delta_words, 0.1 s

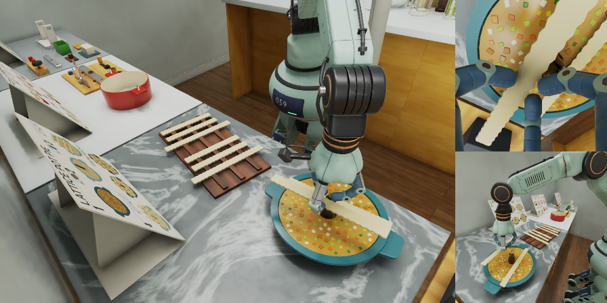R 169 470 391, -1 100 1, 64 0 77, 20, tips 0 -24 134, 11 9 130, -12 9 131. Base. Camera 597, -5 64 77, 100 7 0

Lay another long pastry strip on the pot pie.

R down 10 tipaway 0 close 15t500505496i499497499m501497499 B500500500
